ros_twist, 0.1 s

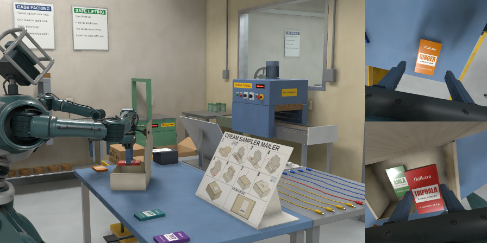R 503 -37 921, 0 -1 -100, -48 -88 1, 57. L 461 324 891, 0 0 -100, -100 -4 0, 80. Base. Camera -85 -1750 1327, 45 89 -13, 89 -45 -1

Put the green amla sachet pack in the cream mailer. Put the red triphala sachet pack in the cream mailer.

right_twist: {linear: {x: 0.003, y: 0.011, z: -0.003}, angular: {x: 0.00, y: 0.00, z: 0.00}}
right_gripper: {position: 0.054}
left_twist: {linear: {x: 0.000, y: 0.000, z: 0.000}, angular: {x: 0.00, y: 0.00, z: 0.00}}
left_gripper: {position: 0.080}
cmd_vel: {linear: {x: 0.000, y: 0.000}, angular: {z: 0.00}}
